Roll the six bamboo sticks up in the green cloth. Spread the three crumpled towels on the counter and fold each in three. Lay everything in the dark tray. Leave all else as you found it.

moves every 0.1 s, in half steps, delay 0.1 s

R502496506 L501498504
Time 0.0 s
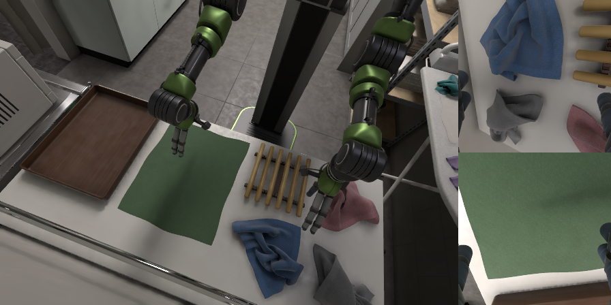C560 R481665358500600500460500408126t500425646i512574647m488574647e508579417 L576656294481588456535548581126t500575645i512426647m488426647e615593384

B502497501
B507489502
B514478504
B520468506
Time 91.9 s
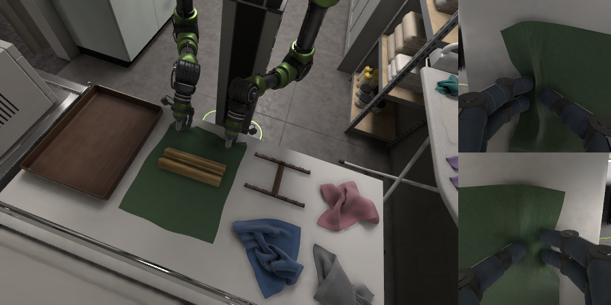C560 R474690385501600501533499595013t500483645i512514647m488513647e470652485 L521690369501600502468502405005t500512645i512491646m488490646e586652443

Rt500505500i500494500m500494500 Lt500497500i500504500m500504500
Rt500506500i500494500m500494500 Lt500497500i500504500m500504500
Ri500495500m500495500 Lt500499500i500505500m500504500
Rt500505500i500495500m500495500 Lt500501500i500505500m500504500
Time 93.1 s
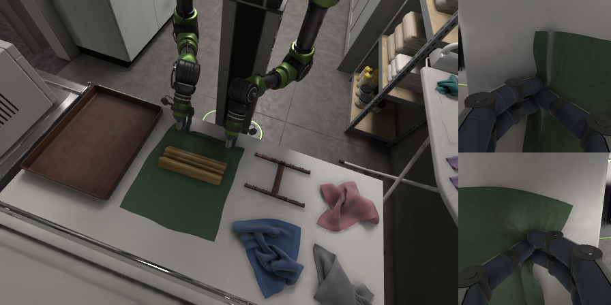C560 R474690385501600501532498595000t500491645i512501646m488502647e470652485 L521691369501600502468502405000t500509644i512499645m488498645e586652443

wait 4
R501504502 L501500504
R501500502 L501496502
R500492500502500499500 L501490502
R499484498 L499482498
R497476495502500499500 L499474496502500499500
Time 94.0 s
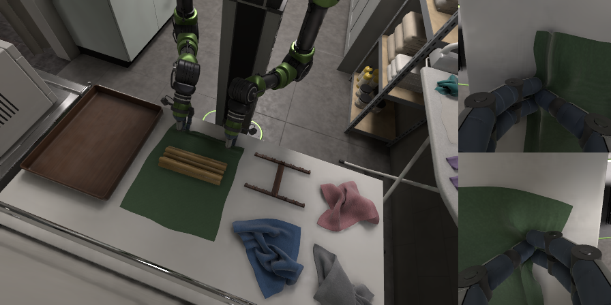C560 R474690385501600502532498595000t500491645i512501646m488502647e470652484 L521690369501600502468502405000t500508644i512498645m488498645e586652443

R496470493502500499500 L498470494
R495468489504500499500 L498470492503500497500
R496470486506500498500 L497470488505500497500
R496472485508500498500 L496472485508500498500
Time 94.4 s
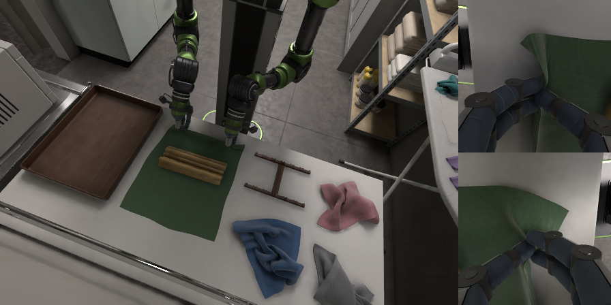C560 R473685383502600504532496595000t500491645i512501646m488502647e471653480 L520685367502600504468504405000t500508644i512498645m488498645e583653440

R493474483510500497500 L493472483510500497500
R493476483510500497500 L493474483510500497500
R494478485508500498500 L494478485507500496500
R497484490506500498500 L497484488505500497500
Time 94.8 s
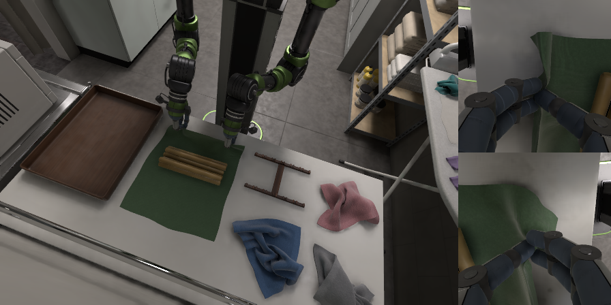C560 R472680380504599510532490594000t500491645i512500646m488502647e472653472 L519680364504599510468510406000t500508644i512498645m488498645e577653434

R498488494504500499500 L498490494
L499494496502500499500
R500496500
hold
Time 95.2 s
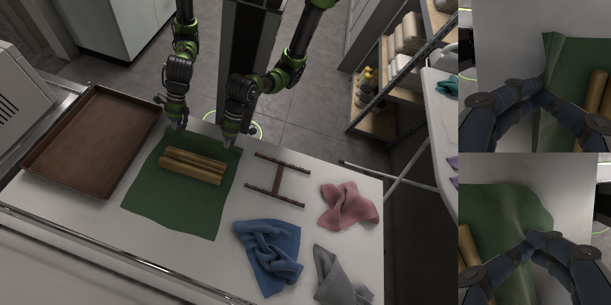C560 R471678379504599511532488594000t500491645i512500646m488502647e472653469 L519678363504599511468512406000t500508644i512498645m488498645e575653432

hold
hold
R499496498502500499500 L500496500
R499490496 L499490496502500499500
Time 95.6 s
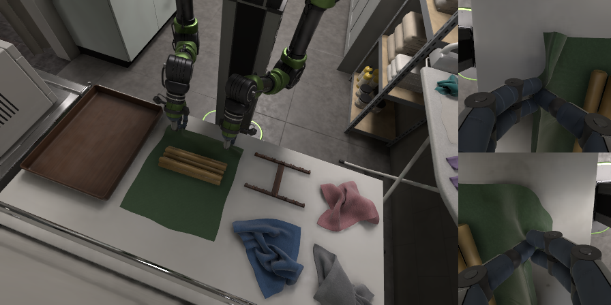C560 R471678379504599512532488594000t500491645i512500646m488502647e472653469 L519678363504599511468512406000t500508644i512498645m488498645e575653432

R495482489504500499500 L497482490504500499500
R493476483506500498500 L493476483508500498500
R491472475509500496500 L492472477510500497500
R490470472511500495500 L490468470511500495500
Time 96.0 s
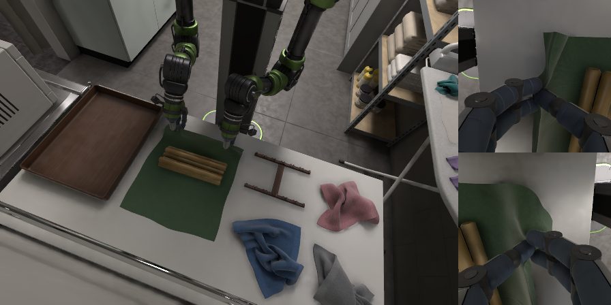C560 R470675376505599515532484594000t500491645i512500646m488502647e472653462 L518675360505599515468516407000t500508644i512498645m488498645e571653428

R489470468514500496500 L489468466511500495500
R488472464514500496500 L486472464513500494500
R487476460515500496500 L488478462515500496500
R485482458517500493500 L487484458517500495500
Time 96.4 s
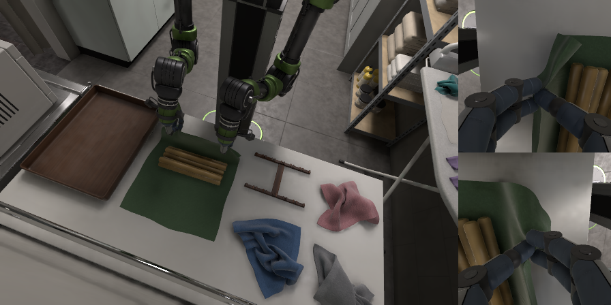C560 R468670369508597525531474591000t500491645i512500646m488502647e471651450 L515670353509597525469526409000t500508644i512498645m488498645e564651417

R484486457517500493500 L484488457517500493500
R484490457517500493500 L484490457517500493500
R484492457517500495500 L484492457517500493500
R486494456517500495500 L486494456517500495500
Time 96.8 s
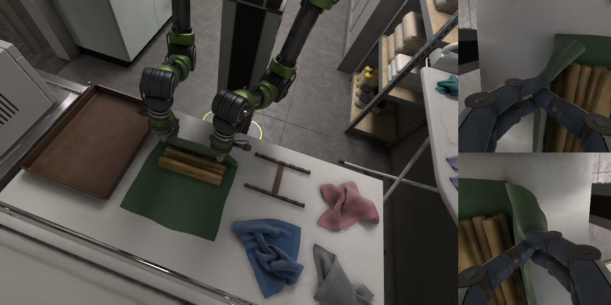C560 R465668361512593535530463588000t500491645i512500646m488502647e470647436 L512668345513593535470537412000t500508644i512499645m488498645e557647406

R486498456517500495500 L486498456517500493500
R484504457517500493500 L486502456517500493500
R485512458517500493500 L484510457517500493500
R485518460517500493500 L487516458515500496500
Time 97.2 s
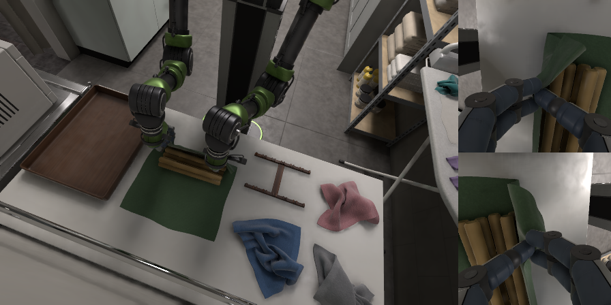C560 R463669353515588545528452583000t500491645i512500646m488502647e467642425 L510669337516588545472548417000t500508644i512499645m488498645e551642396

R488522462515502496500 L488524462515500496500
R488526464515502496500 L489526466515500496500
R489528466513500494500 L489528466513500494500
R487528466513500494500 L489528468513500494500
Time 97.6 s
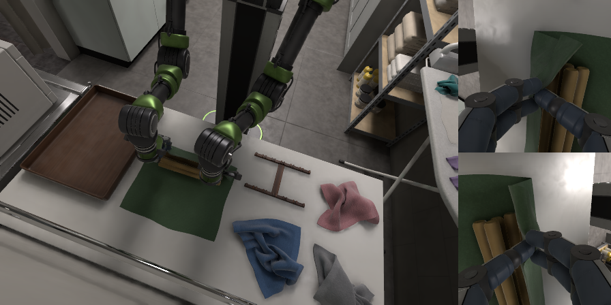C560 R461673347518583553527444578000t500491645i512500646m488502647e465636416 L508673331518583553473556421000t500509644i512499645m488498645e547636388

R487528468511500495500 L490528470511500495500
R490526470512500497500 L490526472512500497500
R491524473510500497500 L491524475510500497500
R492522477508500498500 L492524479508500498500
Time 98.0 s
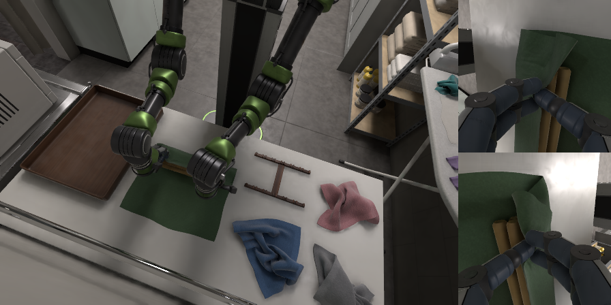C560 R459679341520577560525437573000t500491645i512500646m488502647e464630408 L506679325521578559475563427000t500509644i512499645m488498645e544630380

R493520481506500498500 L494522485506500498500
R494518485506500498500 L495518489506500498500
R497514488504500499500 L497514490
R498512492504500499500 L498510494504500499500
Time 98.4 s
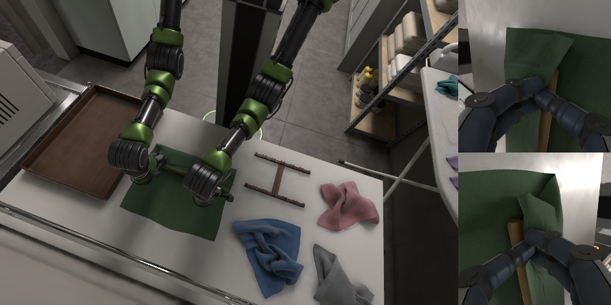C560 R458682338521575563524434571000t500492645i512500646m488502647e462624402 L505682323522575562476566429000t500509644i512499645m488498645e542625376

R499508496 L499508496
R498504499 L499504498
R498502501
hold
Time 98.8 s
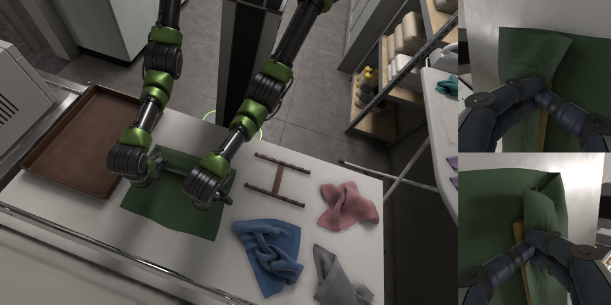C560 R457683337521574563524433570000t500492645i512500646m488502647e462622400 L505683322522575563476567429000t500509644i512499645m488498645e541624374

hold
hold
hold
hold
hold
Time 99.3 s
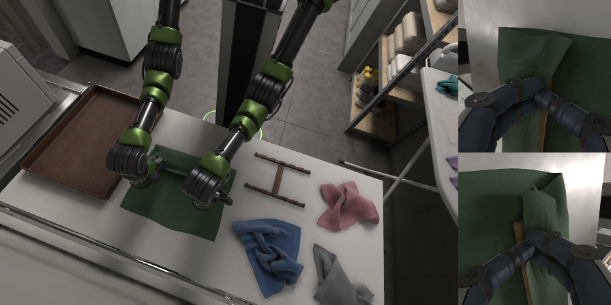C560 R457683337521575563524433571000t500492645i512500646m488502647e462622400 L505683322522575563476566429000t500509644i512499645m488498645e541624374

hold
Rt500523487i500485491m500482490 Lt500480489i500514492m500514492
Rt500510494i500498497m500496496 Lt500492495i500502497m500502497
Rt500495499i500513500m500511499 Lt500505500i500488501m500489501
Rt500489500i500518501m500516500 Lt500511502i500484502m500484502
Rt500487501i500518501m500516500 Lt500513502i500483502m500483502
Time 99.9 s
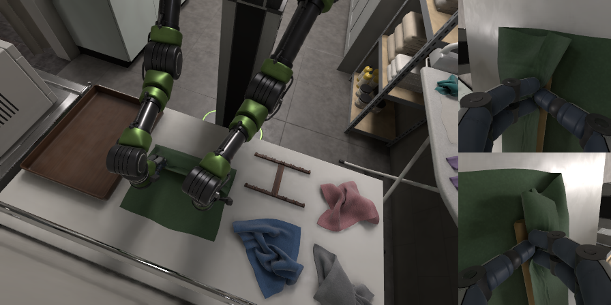C560 R457683337521575563524433571002t500489644i512508645m488509646e462622400 L505683322522575563476566429003t500512644i512491645m488491646e541624374

Rt500491501i500511501m500511501 Lt500509502i500490501m500490501
Rt500497501i500504501m500504501 Lt500503500i500496500m500496500
hold
Rt500501500i500499500 Lt500499500m500501500
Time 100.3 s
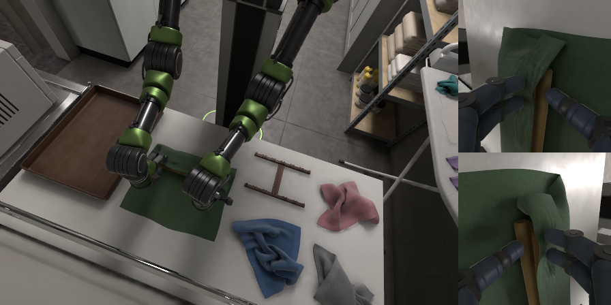C560 R457683337521574563524433570020t500481645i512518647m488518647e462622400 L505683322522575563476566429020t500519645i512482646m488482647e541624374

Rm500499500
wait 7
R500498500t500495500i500505500m500505500 L499498498t500505500i500496500m500495500
R498498494498500501500 L498500494
R496500486494500502500 L496502486496500501500i500496500
R492504479490500503500 L494504479490500503500
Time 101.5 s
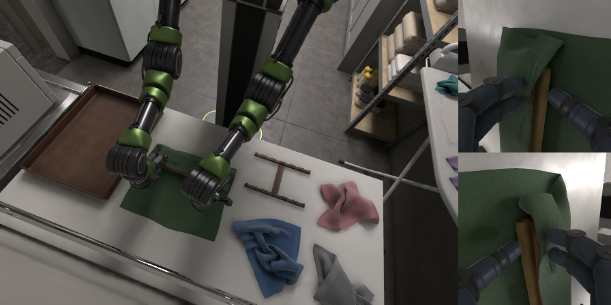C560 R457683336521575562524434571028t500477645i512522647m488522647e462622400 L504683321522575562476566429028t500523645i512478647m488478647e540622373

R490504472486500504500 L490504472485500504500
R489506468483500505500 L489504468481500507500
R489506466479500508500 L489504466477500508500
R489504468475500509500 L489504468475500509500
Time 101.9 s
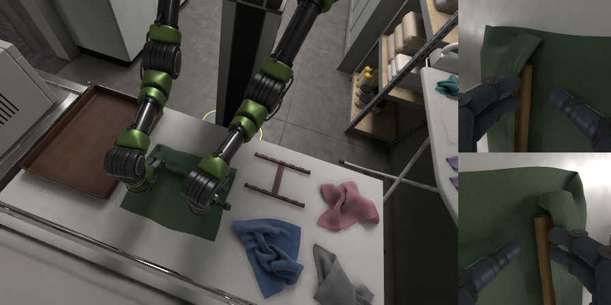C560 R455685329518582554526443578030t500476645i512523647m488523647e462620399 L502685314519583553473556422030t500524645i512477647m488477647e540622373

R490502470473500509500 L489502468473500509500
R490498470473500509500 L490500470473500509500
R490496470473500509500 L489496468473500509500
R490492470473500509500 L489492468473500509500
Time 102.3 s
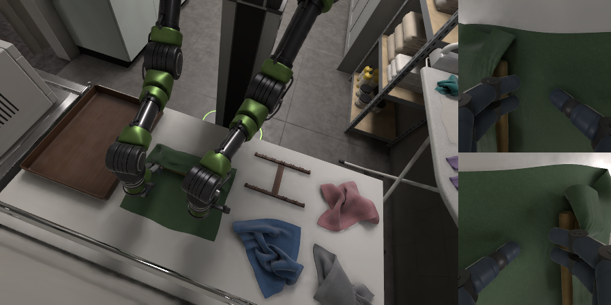C560 R453685324514590541529456585030t500476645i512523647m488523647e462624402 L500685308515590541471543415030t500524645i512477647m488477647e542625376

R488492472473500509500 L487490468473500509500
R488490472473500509500 L487490468473500509500
R490492472473500509500 L489490468475500509500
R489490468473500509500 L489492468475500509500
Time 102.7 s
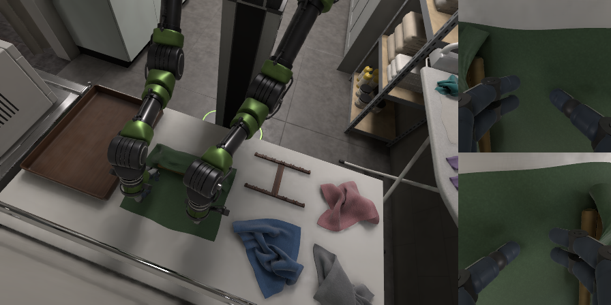C560 R450684317509597524531474591030t500476645i512523647m488523647e463627405 L498684301509597524469526409030t500524645i512477647m488477647e543628378

R489494468475500509500 L489494466475500509500
R489496466477500508500 L486496464477500508500
R489502466479500508500 L488500464479500508500
R486504464481500507500 L488504464481500507500
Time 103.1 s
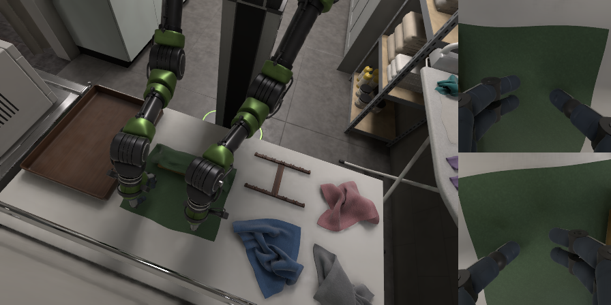C560 R448684310504599511532488594030t500476645i512523647m488523647e463629407 L495683294504599511468512406030t500524645i512477647m488477647e543629379

R487506468483500505500 L489506466481500507500
R490506472485500504500 L490506472485500504500
R492504479488500503500 L492504479488500503500
R496504486 L494504487
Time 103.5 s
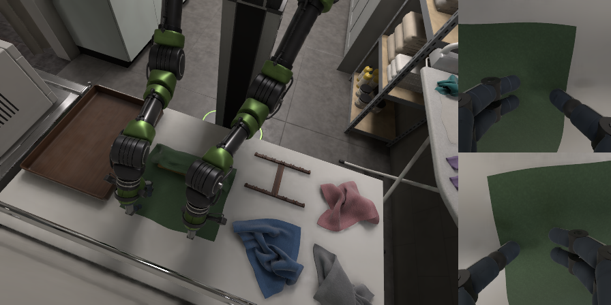C560 R446685305501600503532497595030t500476645i512523647m488523647e463628406 L493685288502600503468503405030t500524645i512477647m488477647e543628378

R498500492496500501500
L500500500498500501500
hold
hold
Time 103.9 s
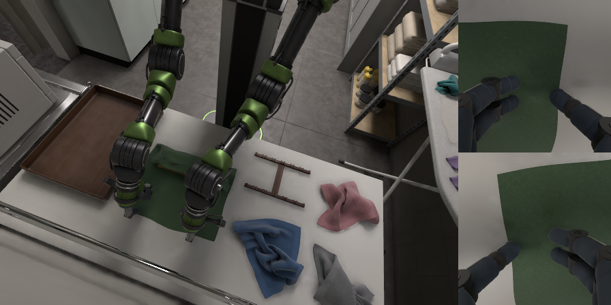C560 R446685304501600502532498595030t500476645i512523647m488523647e463628406 L493685288501600502468502405030t500524645i512477647m488477647e543628378

hold
R497500503500504500500t500503500i500497500m500497500 L502498501500496500500t500497500i500503500m500503500
R495500503500510500500t500506498i500495499m500494498 L506498498500490500500t500494498i500505499m500505499
R488500503501518502500t500502500i500497500m500497500 L509500496500482500500t500497500i500503500m500502500
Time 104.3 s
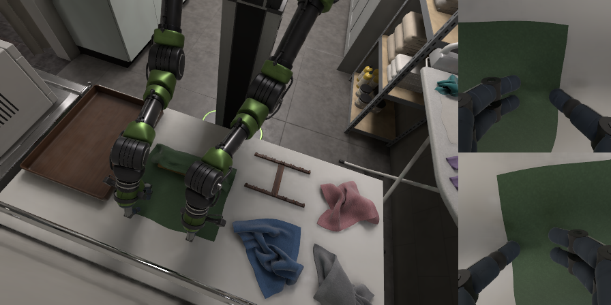C560 R445685304501600502535498594023t500480645i512520646m488520646e463628406 L494685287501600502471502404023t500521645i512480646m488480646e543628378

R486500504498526501500t500507498i500494498m500493498 L515502494500474500500t500492497i500506498m500506498
R481502505498534501500t500498501i500501500m500501500 L519502493500466500500t500502500i500499500m500499500
R479504506500540500500t500499501 L520502491501462502500t500502501
R476502504501542502500m500503501 L520502491501460502500m500498501
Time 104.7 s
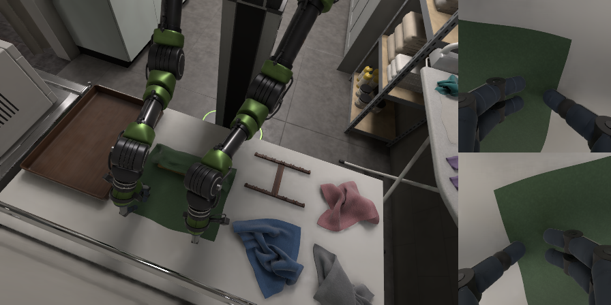C560 R442686304502600501551498586021t500480645i512519646m488519646e463627405 L496686286500600502488502401021t500520644i512481646m488481646e542627377

R476502504501542502500i500501501 L520504491500458500500i500499501
R476502504501542502500 L522502490500458500500
R476502504500542500500 L522502490500458500500
R476502504500542500500 L522502490500458500500
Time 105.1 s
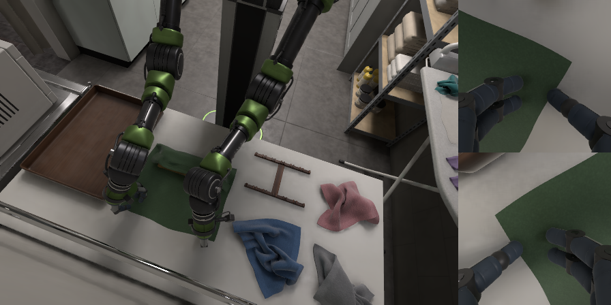C560 R438687305501600501571498570024t500479646i512520647m488520647e462624402 L500687284499600502513502401024t500522646i512480647m488480646e542625375

R476502504500542500500 L521504492500458500500
R478502504501538502500 L519502493500462500500
R481502505501534502500 L517502493500466500500
R487500506498526501500 L513500494500474500500
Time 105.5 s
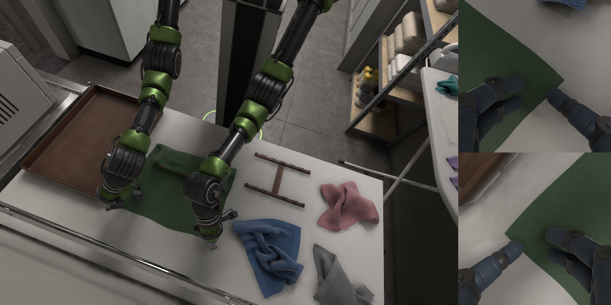C560 R434688305502600501586498551024t500479646i512520647m488520647e461620399 L503688282499600502537503407024t500522646i512480647m488480646e540621372

R491500506500518500500 L510500497500482500500
R495498503 L506500500
hold
hold
